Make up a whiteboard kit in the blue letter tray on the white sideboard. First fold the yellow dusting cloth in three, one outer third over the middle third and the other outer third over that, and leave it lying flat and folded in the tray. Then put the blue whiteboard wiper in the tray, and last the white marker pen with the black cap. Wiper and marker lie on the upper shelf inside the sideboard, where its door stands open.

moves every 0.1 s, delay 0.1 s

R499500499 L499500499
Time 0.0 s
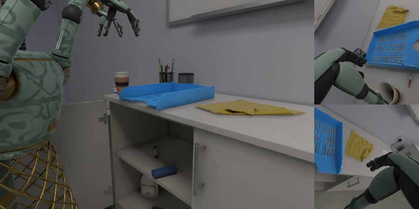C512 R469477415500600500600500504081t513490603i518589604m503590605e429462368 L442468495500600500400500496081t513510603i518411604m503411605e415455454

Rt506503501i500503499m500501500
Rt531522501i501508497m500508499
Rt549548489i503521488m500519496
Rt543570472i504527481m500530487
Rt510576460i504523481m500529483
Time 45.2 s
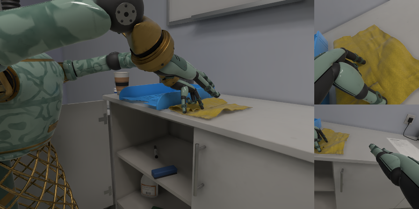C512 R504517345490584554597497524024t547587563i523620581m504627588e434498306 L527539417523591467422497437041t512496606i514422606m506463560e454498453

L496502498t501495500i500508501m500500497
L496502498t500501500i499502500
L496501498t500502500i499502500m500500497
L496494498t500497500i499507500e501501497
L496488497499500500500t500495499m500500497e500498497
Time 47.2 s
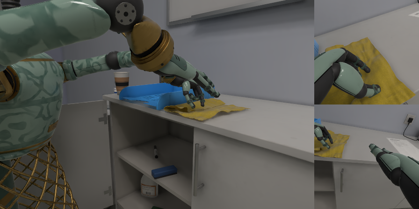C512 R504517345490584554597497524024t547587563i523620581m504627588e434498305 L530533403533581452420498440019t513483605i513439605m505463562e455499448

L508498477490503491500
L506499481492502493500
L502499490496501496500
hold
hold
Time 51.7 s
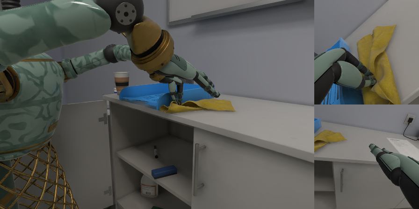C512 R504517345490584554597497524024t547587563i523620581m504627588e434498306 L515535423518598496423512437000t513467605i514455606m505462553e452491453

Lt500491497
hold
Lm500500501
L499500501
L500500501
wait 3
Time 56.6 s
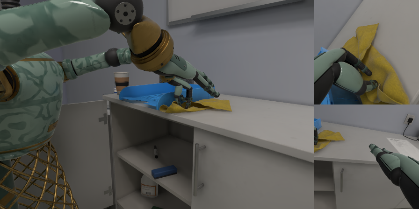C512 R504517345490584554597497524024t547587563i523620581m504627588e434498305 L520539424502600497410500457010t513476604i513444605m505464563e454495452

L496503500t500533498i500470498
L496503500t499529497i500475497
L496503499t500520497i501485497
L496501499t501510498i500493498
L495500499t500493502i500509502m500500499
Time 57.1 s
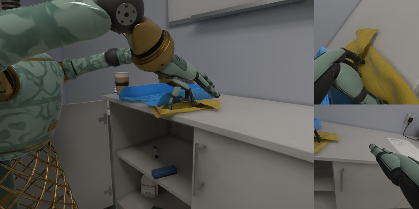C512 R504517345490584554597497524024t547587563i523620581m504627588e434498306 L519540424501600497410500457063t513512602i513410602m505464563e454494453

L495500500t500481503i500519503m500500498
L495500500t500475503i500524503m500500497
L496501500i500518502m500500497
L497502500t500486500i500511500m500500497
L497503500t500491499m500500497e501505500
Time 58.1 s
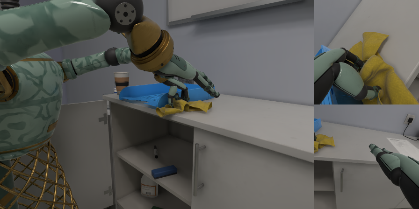C512 R504517345490584554597497524024t547587563i523620581m504627588e435498306 L516539422501600496410500457022t513484604i513437605m505463556e453494454

L496503499m500500503
L496503499
Lm500500502
L497503500500501501500m500500502
Li500501500
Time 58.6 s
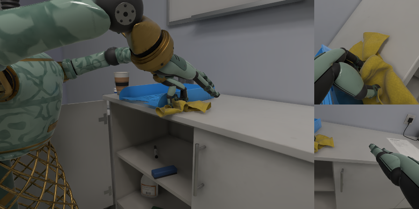C512 R504517345490584554597497524024t547587563i523620581m504627588e435498306 L515539422501600497409500458020t513482604i513437605m505463559e453494455

hold
Lm500500501
L499502501
L498495501t499502501i500501500
L498485501t499503501i500498500m500500501
L498479501t500503500i500497500m500500502
L498477500i500497500
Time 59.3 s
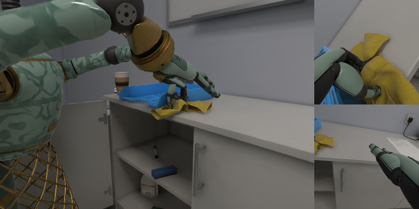C512 R504517345490584554597497524024t547587563i523620581m504627588e434498306 L515535422501600497409499458022t513485605i513437605m505463561e452491454

L498485500t500502500
L498494501
hold
hold
hold
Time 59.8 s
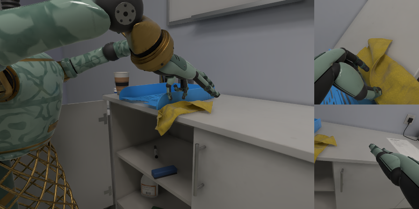C512 R504517345490584554597497524024t547587563i523620581m504627588e434498306 L514530422501600497409499458026t513487604i513435605m505463562e452489453

hold
hold
hold
hold
hold
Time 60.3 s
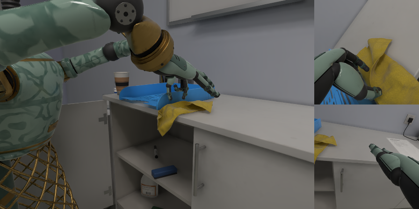C512 R504517345490584554597497524024t547587563i523620581m504627588e434498305 L514530422501600497409499458026t513487605i513435605m505463562e452489453

hold
hold
hold
hold
hold
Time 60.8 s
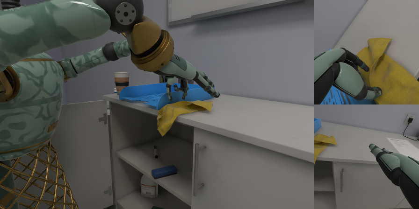C512 R504517345490584554597497524024t547587563i523620581m504627588e434498306 L514530422501600497409499458026t513487605i513435605m505463562e452489453

hold
hold
L506500495499496493500t500498500i500501500
L513500490498493486500t500493499i500506499m500500499
L516500488498492484500t500497500i500502500m500501500e505509485
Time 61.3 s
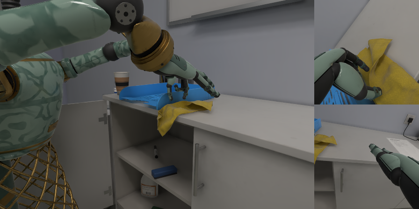C512 R504517345490584553597497524024t547587563i523620581m504627588e434498306 L517530420508600496411505454025t513487605i513435605m505463562e452489451

L516501488498492484500t501493499i501506499m500500499
L515501488497491484500t500499500i500501500m499500500
L515500488497492484500t500501500i500499500
L515501489498492484500m500500501
L514502490498492485500
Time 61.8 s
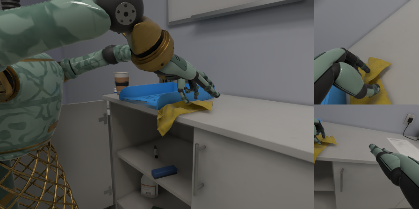C512 R504517345490584553597497524024t547587563i523620581m504627588e434498306 L527530413538593495424528441018t513482604i513439605m505463562e454494441

L512505493498493486500
L509509497498494488500
L506515502498495490500
L503517506499496492500
L500511505499498495500
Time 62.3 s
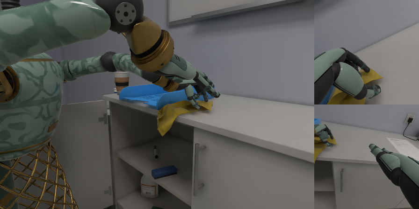C512 R504517345490584554597497524024t547587563i523620581m504627588e434498306 L534535410558582498440541431020t513483604i513438605m505463563e455501434

hold
hold
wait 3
L498500502
hold
L497499502
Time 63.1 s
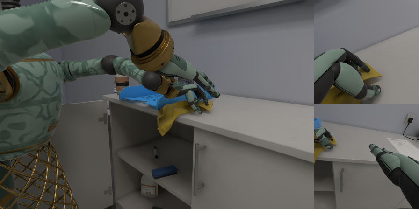C512 R504517345490584554597497524024t547587563i523620581m504627588e434498306 L535536411560580498442542430020t513483604i513438605m505463563e455502435

hold
hold
L500501504t500496500i500503500
L502501507501500500500t500497500i500502500m500500499
L502501507t500493499i500506499m500500498
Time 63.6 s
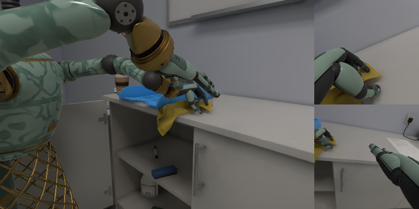C512 R504517345490584554597497524024t547587563i523620581m504627588e434498306 L536537413560580499442542431017t513481604i513440605m505463562e455502435

L502501506t500496500i500503500m499500500
L501501505i500503501m500500501
Lt500498501
L498500502t500497500i500503500
L498500502t500497500i500506500
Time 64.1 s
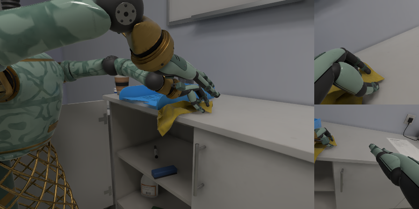C512 R504517345490584554597497524024t547587563i523620581m504627588e434498306 L537537414560580499442543431010t513476604i513443606m505463562e455502435

Lt500496500
Li500505500
Lt499496500i500506500
Lt499496500i500506500
Lt500496500i501506500
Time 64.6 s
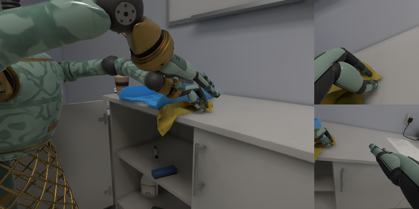C512 R504517345490584554597497524024t547587563i523620581m504627588e434498306 L537537414560580499442542431001t512471604i513452606m505463563e455502436

Lt500496500i501506499
Lt500496500i501506499
L498498502t500496500i501505499
L497491504500498501500t500495500
L497483508499496502500t500495500i500504499
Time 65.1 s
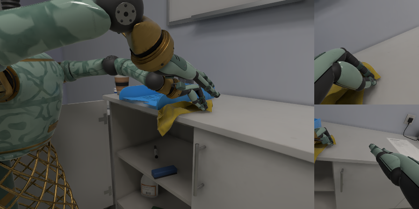C512 R504517345490584554597497524024t547587563i523620581m504627588e434498306 L537535414560580499442542430000t512467605i514457605m505463563e455501435

L497482513499495502500t500494500i500504499
L498485519499495503500t500492499
L498491523499494503500t501492497i501505498m500500499e501501506
L498494526499493503500t502487496i502511496m500500497
L498499528499494503500t502484494i503514494
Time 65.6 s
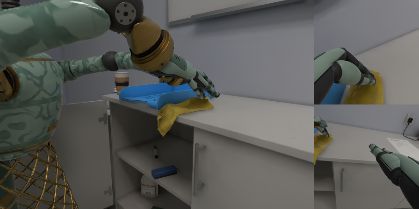C512 R504517345490584554597497524024t547587563i523620581m504627588e434498306 L537529424555584504448538423000t512466606i514458605m505463561e455498439

L497501528499495502500t502483495i502514494m500500497
L497504527499495502500m500500497
L497507525499496502500
L497511517i501514494m500500497
L497514509500499501500
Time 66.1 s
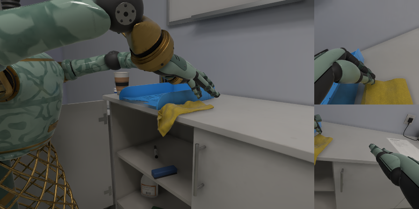C512 R504517345490584554597497524024t547587563i523620581m504627588e434498305 L536532437551586506453535419000t510464605i516459605m505462558e455498447

L497509504t502499499i498499500m500501499
L498503502m500501502
Lt502499499i499499500m500501503
Lt502496498i501504499m500500504
Lt502494498i501505498m500500502
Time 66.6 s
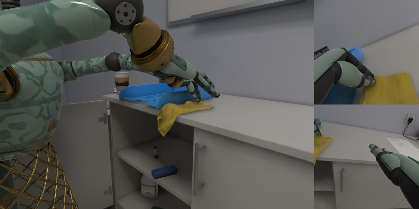C512 R504517345490584554597497524024t547587563i523620581m504627588e434498305 L536534438551586507453534419000t511465605i514456606m505464560e455499447

Li501506498m500500499
L497498499t501496499i500503499
L495494495t501504500i499495501m501500500
L494492493499501501500t501515500i499484501m500500502
L495493493497505503500t501520500i499477501m500500503
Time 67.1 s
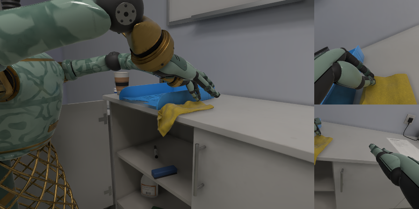C512 R504517345490584554597497524024t547587563i523620581m504627588e434498305 L535532436550586506452534419000t512469605i514452606m506464560e455498446

L496496495496508505500i499484499
L496499496495510506500
L497500496494511507500t500503500
L497500496493512508500
L497500496493512508500
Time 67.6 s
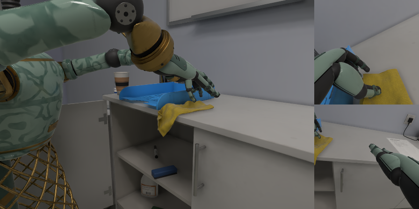C512 R504517345490584554597497524024t547587563i523620581m504627588e434498305 L534532432538592489434519427023t512485605i513436605m505464562e454495452

L497500497494512507500
L497500497494512507500
L496500496493512507500
L497500496494510506500
L497500499497505503500
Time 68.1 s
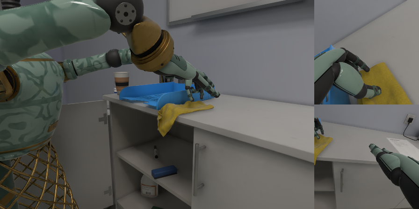C512 R504517345490584554597497524024t547587563i523620581m504627588e434498305 L533532429521593471418501442023t512485605i513436605m505464562e454496455

hold
hold
L496510501502502501500e502510499
L494519501503504502500
L495519501502503502500
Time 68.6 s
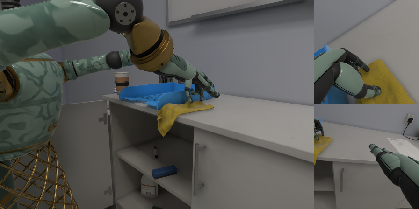C512 R504517345490584554597497524024t547587563i523620581m504627588e434498305 L532536429518594472416500446023t512485605i513436605m505464562e454498456

L496513501
L497507500
hold
Lt500501499
Lt500494499i500504500
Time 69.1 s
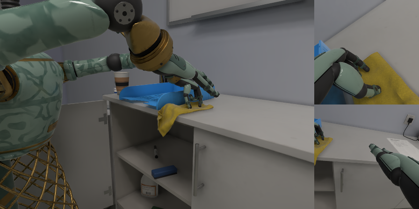C512 R504517345490584554597497524024t547587563i523620581m504627588e434498306 L531539429517595473415500447022t513484605i513436605m505464562e454500456

Li500505500
L498502501t500496500
Lt500497500i500505500
Lt500497500i500505500
Li500505500
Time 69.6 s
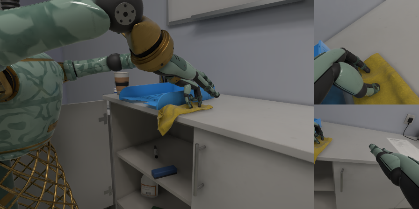C512 R504517345490584554597497524024t547587563i523620581m504627588e435498306 L531539429517595473415500447015t513480604i513441605m505464562e454500457

Lt500496500i500505500
Li500505500
Lt499496500i500505500
Lt499496500i500506500
Lt499496500i500506500
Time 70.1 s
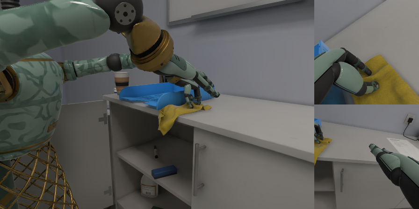C512 R504517345490584554597497524024t547587563i523620581m504627588e435498306 L531539429517595473415500447008t513475605i513447606m505464562e454500457

Lt499496500i500506500
Lt500495500i501507500
Lt500495500i501507499
Lt499494499i501509498
Lt499493500i501509498
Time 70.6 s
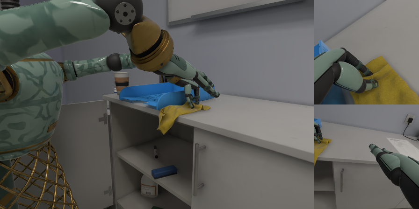C512 R504517345490584554597497524024t547587563i523620581m504627588e435498306 L531539429517595473415500447000t513472605i514454606m505464562e454500457

Lt500495499
Lt500497499i501504499
Lt500490497i501509497
Lt501483494i503514494m500500497
Lt501479492i503518491
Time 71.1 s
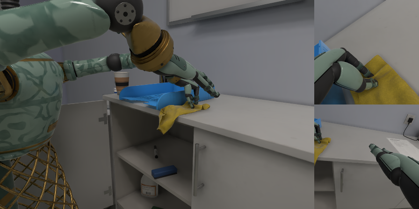C512 R504517345490584554597497524024t547587563i523620581m504627588e435498306 L531539429517595473415500447000t513471605i514457605m505464561e454500456

hold
Lm500500497
Li503519492
Lm500500497
Lm500500497
hold
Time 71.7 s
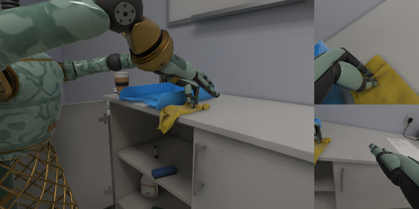C512 R504517345490584554597497524024t547587563i523620581m504627588e435498306 L531539429517595473415500447000t514470605i514457605m505463556e454500456

Lm500500498
Lm500499498
hold
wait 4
L497489500
L495475498501500500500
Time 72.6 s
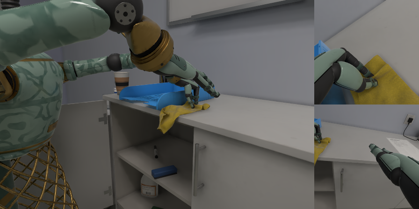C512 R504517345490584554597497524024t547587563i523620581m504627588e434498306 L531539429517595473415500447000t513471605i514457605m505462553e454499456

L491464495502500498500
L487458493503500497500
L484454492504500497500
L483452490505500497500e494480489
L482451489505500496500e494481488
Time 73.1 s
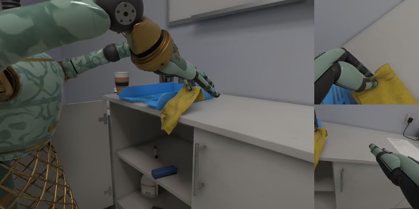C512 R504517345490584554597497524024t547587563i523620581m504627588e434498305 L526517426521595478416506447000t513470605i514457605m505462553e450486454

L481452490505500496500
L479452492505500496500
L477452495505500496500
L475454499506500496500
L474456502506500496500
